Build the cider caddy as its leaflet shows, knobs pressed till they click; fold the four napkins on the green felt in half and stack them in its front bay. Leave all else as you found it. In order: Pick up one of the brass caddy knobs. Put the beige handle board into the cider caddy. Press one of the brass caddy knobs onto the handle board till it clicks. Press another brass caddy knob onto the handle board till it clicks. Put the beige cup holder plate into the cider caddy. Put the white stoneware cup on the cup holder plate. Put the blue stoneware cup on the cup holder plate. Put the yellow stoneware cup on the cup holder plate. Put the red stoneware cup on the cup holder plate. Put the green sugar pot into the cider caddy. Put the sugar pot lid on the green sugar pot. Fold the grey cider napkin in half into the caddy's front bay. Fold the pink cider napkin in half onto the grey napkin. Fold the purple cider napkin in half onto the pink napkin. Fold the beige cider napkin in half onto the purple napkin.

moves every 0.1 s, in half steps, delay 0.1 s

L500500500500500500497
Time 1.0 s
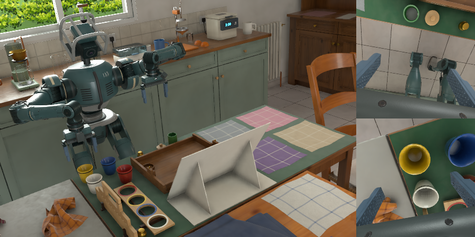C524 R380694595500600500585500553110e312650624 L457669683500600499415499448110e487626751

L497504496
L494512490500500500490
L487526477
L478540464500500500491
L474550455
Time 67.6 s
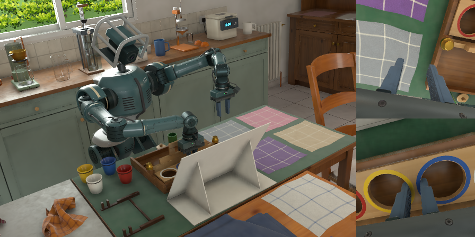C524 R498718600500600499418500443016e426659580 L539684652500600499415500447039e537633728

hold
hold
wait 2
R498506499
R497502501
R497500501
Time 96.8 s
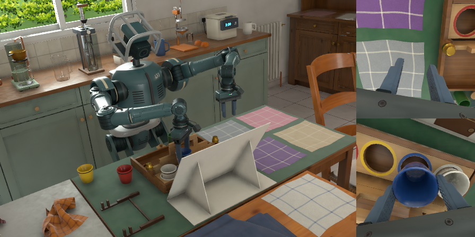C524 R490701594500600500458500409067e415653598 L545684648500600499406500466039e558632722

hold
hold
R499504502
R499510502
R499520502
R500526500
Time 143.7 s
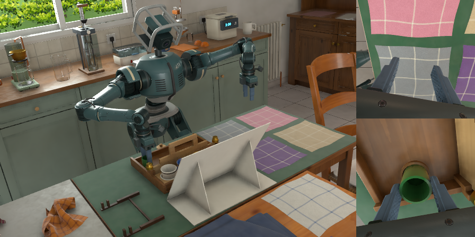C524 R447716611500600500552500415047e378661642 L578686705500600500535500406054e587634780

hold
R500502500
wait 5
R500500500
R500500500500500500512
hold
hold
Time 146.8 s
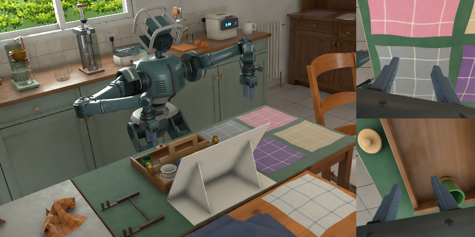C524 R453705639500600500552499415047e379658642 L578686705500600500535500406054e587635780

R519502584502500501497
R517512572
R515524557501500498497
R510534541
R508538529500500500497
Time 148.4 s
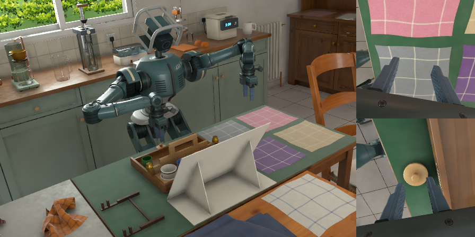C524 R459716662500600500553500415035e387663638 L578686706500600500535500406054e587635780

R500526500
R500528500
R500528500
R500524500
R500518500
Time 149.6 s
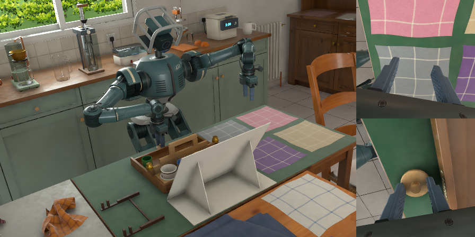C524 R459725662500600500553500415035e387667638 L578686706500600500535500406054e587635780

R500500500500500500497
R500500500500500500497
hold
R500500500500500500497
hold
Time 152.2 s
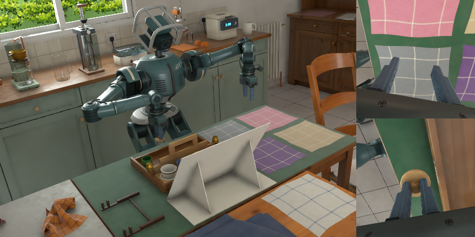C524 R459712661500600500553499415016e387661638 L578686705500600500535500406054e587635780

R485470438
R481476423
R480480417
R480478417
R480478417
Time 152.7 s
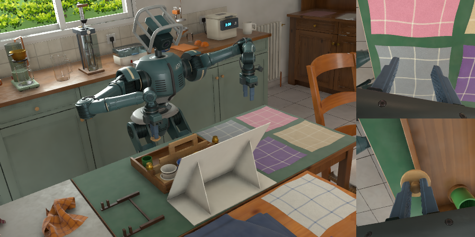C524 R455703644500600500553500415016e380657641 L578686706500600500535500406054e587635780

R480480417
R482482418
R482482421
R483484428
R487490439
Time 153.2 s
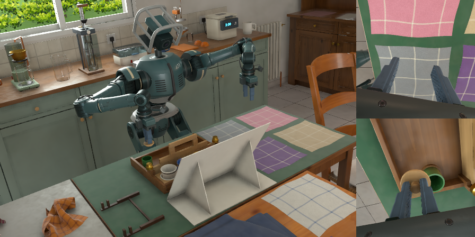C524 R449698621500600500553500415016e378656642 L578686705500600500535500406054e587635780

R490496459
R494498477
R497500489
hold
R500500500
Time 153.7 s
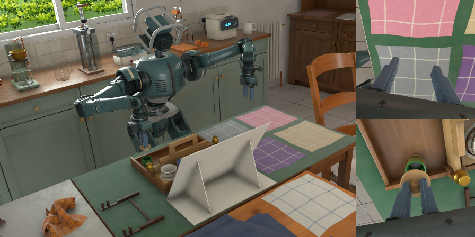C524 R447696611500600500553500415016e379656641 L578686706500600500535500406054e587635780

hold
R502500501
R502504501
R500510500
R500518500
R500524500
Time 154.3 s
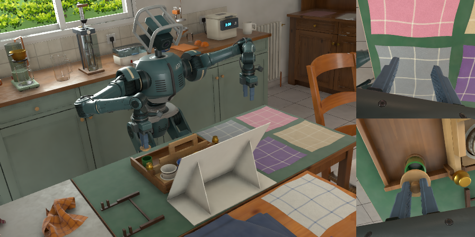C524 R447698611500600500553500415016e379656641 L578686706500600500535500406054e587635780

R500530500
R499532502
R500530500
R498528499
R498520499
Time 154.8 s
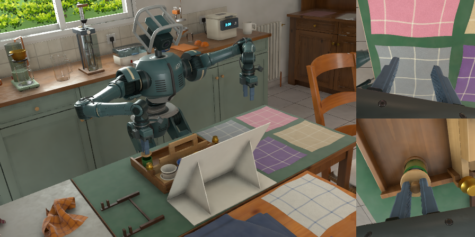C524 R447707611500600500553500415016e378659642 L578686705500600500535500406054e587635780

R500512500
hold
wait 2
R500502500
hold
R498504499
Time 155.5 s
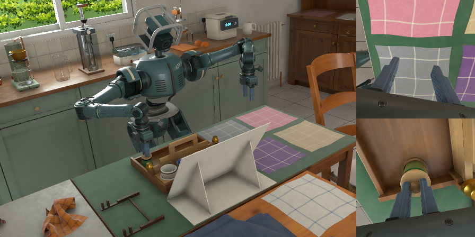C524 R447708611500600500553500415016e378659642 L578686706500600500535500406054e587635780

R498506499
R500508500
R500508500
R500508500
R500506500
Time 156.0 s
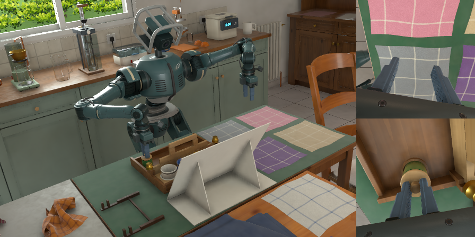C524 R447710611500600500553500415016e378660642 L578686706500600500535500406054e587635780

R499506502
hold
hold
R500502500
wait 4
R500502500500500500512
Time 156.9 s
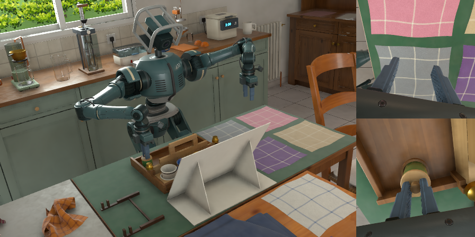C524 R447711611500600500553500415016e378660642 L578686706500600500535500406054e587635780

R500500500
Re501490498
hold
R501496498
R500490500
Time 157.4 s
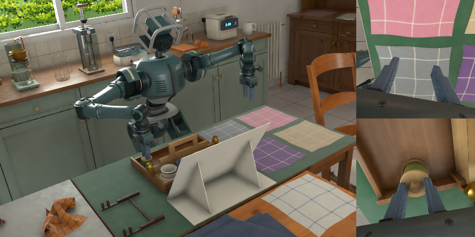C524 R447711611500600500553500415028e378659642 L578686706500600500535500406054e587635780

R500478500
R500462500500500500503
R500456500
R500462500
R500474500
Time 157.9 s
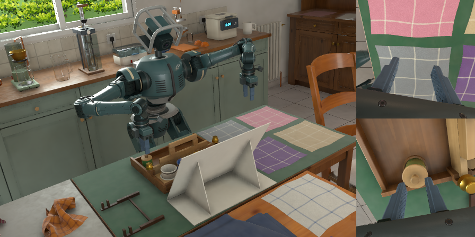C524 R447702611500600500553500415031e378656642 L578686706500600500535500406054e587635780

hold
hold
hold
R510500507 L498502499
R524500519500500500503 L498506499500498500500
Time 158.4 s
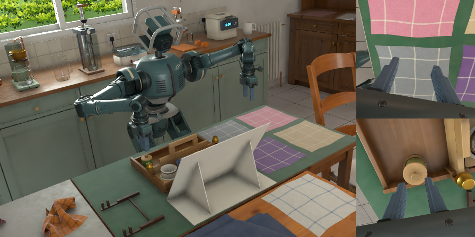C524 R447700611500600500553500415031e378656642 L578686705500600500535500406054e587635780

R542502533501500498500 L496510498499494502500
R557502546 L495514497499492502500
R565502552503500499500 L491520495499492502500
R570502557503500499505 L489526494498490504497
R570502557501500498500 L490528493498488504500
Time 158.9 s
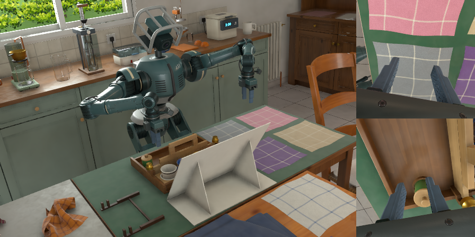C524 R461701622501600501553500415038e386657638 L576690705498600500540500408054e587636780

R570500557502500496503 L488530492498486504500
R570500557 L488532494498488504500
R570502557 L488530494498490504500e502502496
R570502557501500498500 L491526495499492502500
R568502556502500496505 L491524495497494501500
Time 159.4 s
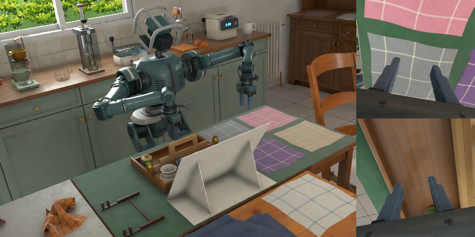C524 R480701638502600502553500415042e402658633 L573698703495600498550500413051e588638779

R568502556 L493524496497496501500
R568502556501500498500 L495520497
R568502556 L495520497
R565506552502500496503 L495520497500500500500
R561512547 L495520497
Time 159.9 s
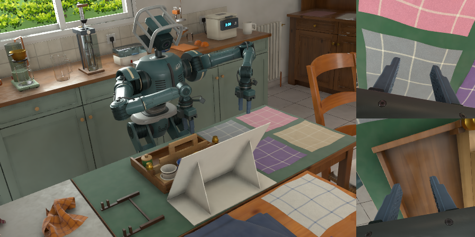C524 R498702653504600503553500415050e422659632 L571705702495600496552500415051e588640778

R555518542 L495520497
R552520538 L496518498
R550522537 L496518498
R548524538 L496518498
R549526537 L495516497
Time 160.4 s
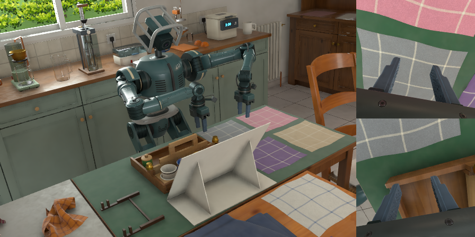C524 R513707664505600503553500415050e439661635 L570710701495600497552500415051e588641776

R547524536 L496512498
R544520532 L498510499
R533516524 L498508499
R520510517
R510504507
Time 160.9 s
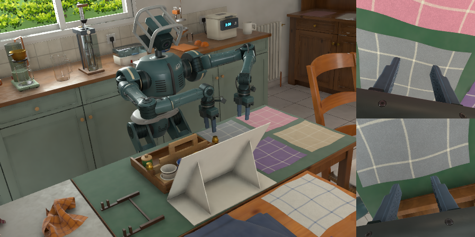C524 R525713673505600503553500415050e453664641 L569713701495600497552500415051e589642775

L500500500
hold
hold
R499506502 L500504500
R499512502 L500512500
R499522502 L501522503
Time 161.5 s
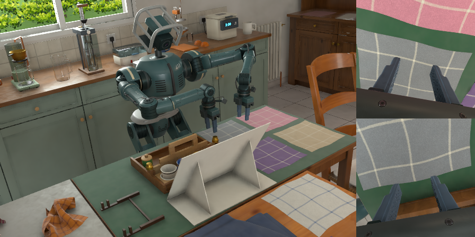C524 R525714673505600503553500415050e453664641 L569714701495600497552500415051e589642775

R500528504 L501528503
R499534506 L501534503
R499536506 L499536502e501504494
R499534506 L499532502
R500528504 L502526501
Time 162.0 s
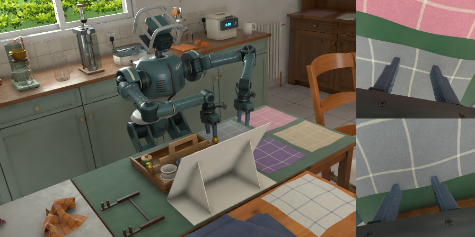C524 R525723675505600504553500415050e453669642 L569723701495600497552500415051e589645773

R499520502 L502522501
R500516500 L500516500
R500514500 L500512500
R500512500 L500512500
R500508500 L500510500
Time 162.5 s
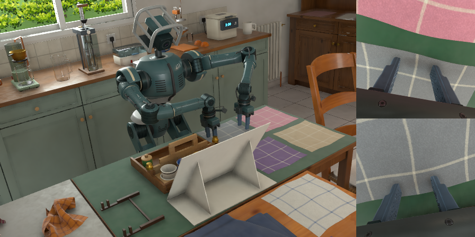C524 R525727675505600504553500415050e453671642 L570727701495600497552500415051e589647772

R500506500
R500502500 L500502500
L500502500500500500497
hold
hold
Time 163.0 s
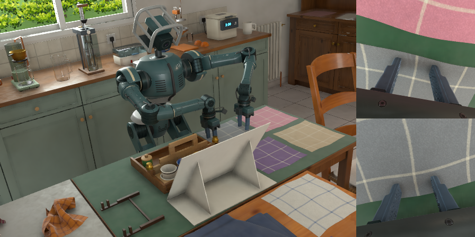C524 R525728675505600503553500415050e453672642 L570728701495600496552499415048e589647772

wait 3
R500502500
R500504500 L500504500
R500504500 L500506500
R500506500
L499508502
hold
hold
R500506500500500500493 L500508500502500501495
hold
R500506500500500500493 L499508502
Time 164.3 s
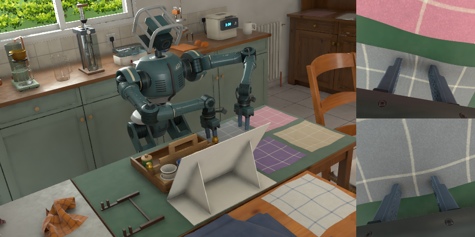C524 R525728675505600503553500415043e453672642 L570728701496600497552499415043e589647772

hold
R501506498500500500494 L499508502501500503494
hold
hold
hold
R500506500499500502494 L499508502502500501494
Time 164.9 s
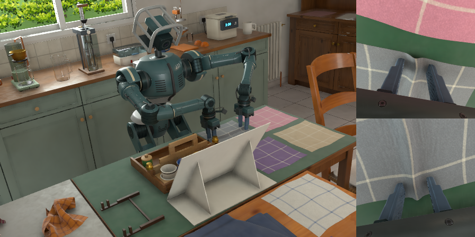C524 R525728675505600503553500415037e453672642 L570728701495600496552499415038e589647772

hold
R500506500500500500500
hold
R500504500500500500495 L499508502502500501494
hold
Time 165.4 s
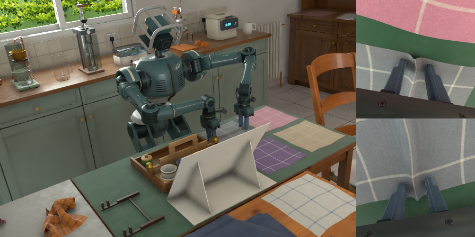C524 R525728675505600503553500415027e453672642 L570728701495600497552499415027e589647772

hold
hold
R501504498500500500494 L498506504501500503494
hold
hold
hold
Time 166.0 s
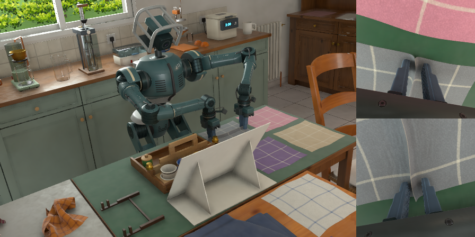C524 R525728675505600503553500415021e453672642 L570728701495600496552500415021e589647772

R500504500500500500494 L501506503500500500494
hold
hold
hold
R500504500500500500495 L499506502502498501495
hold
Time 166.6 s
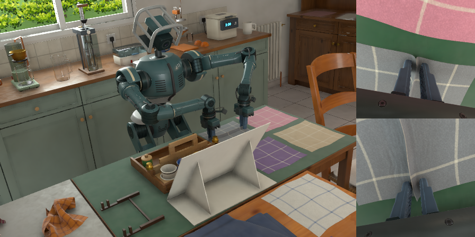C524 R525728675505600503553500415011e453672642 L570728701495600496552499415011e589647772

hold
hold
R500504500500500500497 L500506500500500500497
L500506500500500500497
hold
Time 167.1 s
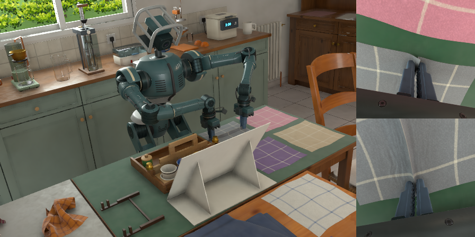C524 R525728675505600503553500415005e453672642 L569728701495600496553499415006e589647772

hold
R500504500500500500495 L502506501502500501495
hold
L500506500
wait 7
R501500498 L500502500
R501496498 L500498500
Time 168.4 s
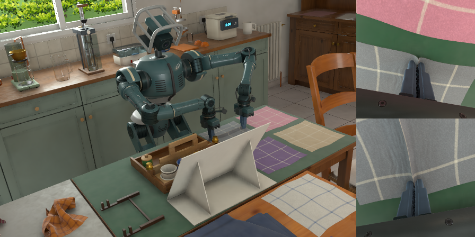C524 R525728675505600503553500415002e453671642 L569728701495600497553500415002e589647772

R500486500 L500488500
R499478502 L500478500
R500474500 L500474500
R500472500 L502474501
R500468500 L501468498
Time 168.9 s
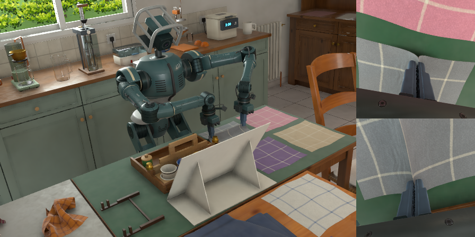C524 R525723675505600503553500415002e453669642 L569723701495600497553500415002e589646773

R500464500 L501462498
R500458500 L500458500
R500454500 L500454500e498480512
R500452500 L500452500e497482505
R500452500502500501500 L500454500e497484505
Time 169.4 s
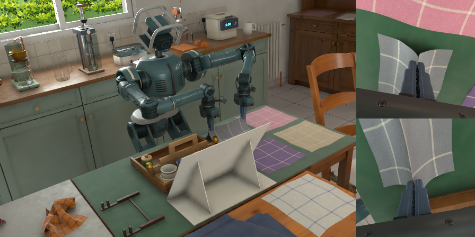C524 R525712675505600503553500415002e454664641 L570712701495600497553500415002e589642775

R500452500 L500454500e497486505
R500452500 L500452500e496484507
R500452500 L500452500e496482507
R500452500 L502454501
R500452500 L503454499
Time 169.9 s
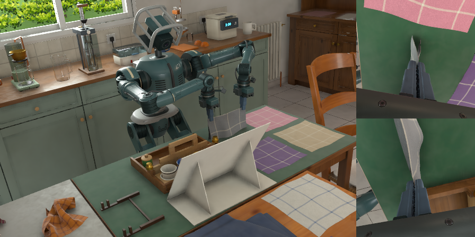C524 R525699675505600503553500415002e454657641 L569699702495600497553500415002e588638777

R500454500 L501454498
R500456500 L500454500
R500458500 L500458500
R500468500 L500470500
R500480500 L500480500
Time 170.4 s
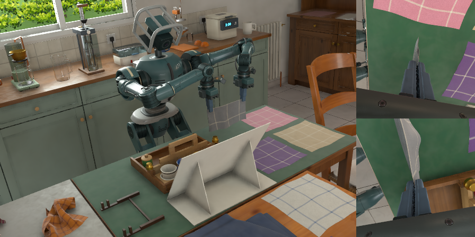C524 R525686675505600503553500415002e456650642 L570686702495600497553500415002e587634777

R500492500 L500490500
hold
R500500500
hold
hold
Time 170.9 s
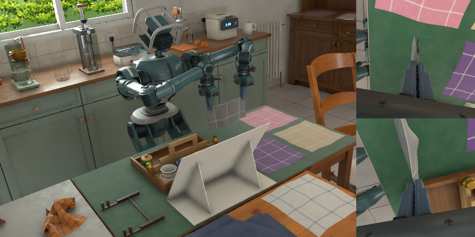C524 R525685675505600503553500415002e456649642 L570685701495600497553500415002e587634777

hold
hold
hold
hold
hold
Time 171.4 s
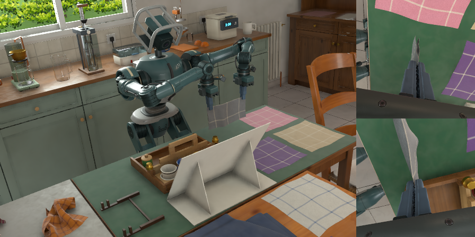C524 R525685675505600503553500415002e456649642 L570685701495600497553500415002e587634777

hold
hold
hold
R496500495 L496500495498500499500
R489500490498500499500 L489500490
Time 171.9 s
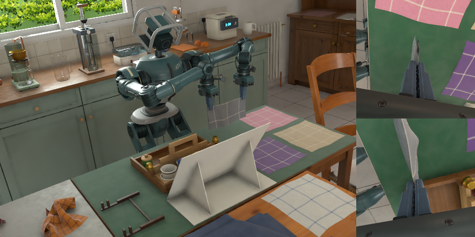C524 R525685675505600503553500415002e456649642 L569685701495600497553500415002e587634777

R480500483 L480500483
R470500475498500499500 L472500476498500499500
R461500466496500498500e453492478 L460500468496500498500e494480468
R453500460496498498500e440478476 L452498462495498497500
R448498457496498498500e433478477 L447498459
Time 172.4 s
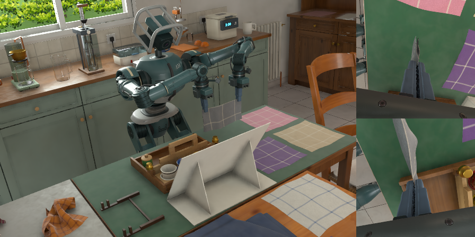C524 R517685668506600501553497415002e448649638 L562685695496600495553497415002e586631771

R446498456496498498500 L446500456496498498500
R447500454496498498500 L446500456495498497500
R445500454496500498500 L446498456495500497500
R447500454496500498500 L446498456495500497500
R447500454495498497500 L446500456495498497500
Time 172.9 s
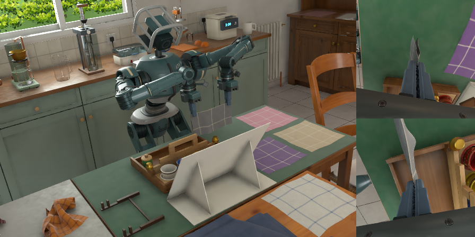C524 R502685656509600498554493416002e430647633 L547685683499600491554493416002e582626757

R446500456 L446500456496498498500e473480443
R444500455496500498500 L446498456496498498500
R445500454495500497500 L447498454495498497500
R447500454495498497500 L446500456495500497500
R449500455495498497500 L449500455495500497500
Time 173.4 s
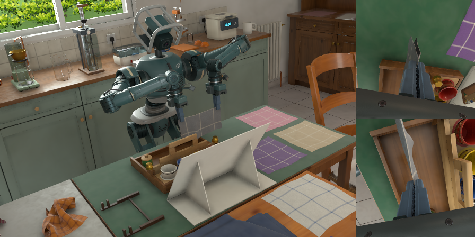C524 R486685643512599493555488417002e408649632 L530685670501599487555488417002e573621738

R450500454495498497500 L451500456495498497500
R454502454495500497500 L455500456494498495500
R459502454493500496500 L459502454494500495500
R464502452491500495500 L466504453491500495500e461492462
R468504454491500495500 L470504453491500495500
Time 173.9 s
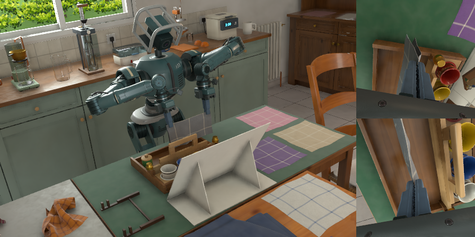C524 R475685631515598489555482418002e395651635 L518685659505598482555482418002e565620727

R470506453491500495500 L472502454490500493500
R471506451491500495500 L472506454490500493500
R477506454489500494500 L477508457491500495500
R483508459490500493500 L484510460491500495500
R491514466492500494500 L493514465492500494500
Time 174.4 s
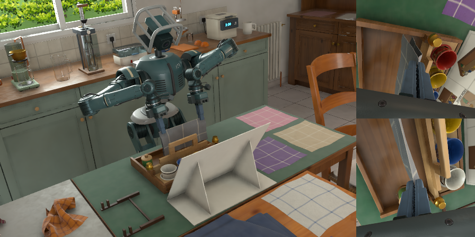C524 R467687618521596480554471421002e384653639 L511687646510596473554472420002e554620717

R498516470493500496500 L500516469492500494500
R505520473493500496500 L508518475493500496500
R511522479493502496500 L513522480493500496500
R513522480493502496500 L515522481494500495500
R512520481495500497500 L514520482496500495500
